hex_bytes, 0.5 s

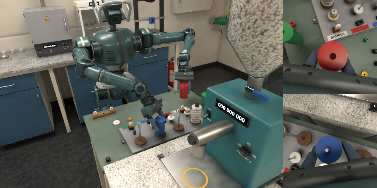R 61 625 781, 40 87 -29, -58 -1 -82, 64. L 233 614 1085, -4 87 -50, -100 0 9, 50. Base. Camera 709, -3 50 87, 100 5 0

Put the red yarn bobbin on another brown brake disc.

80A7C345F8008008006A7DA68ED843800800800A1D800800800
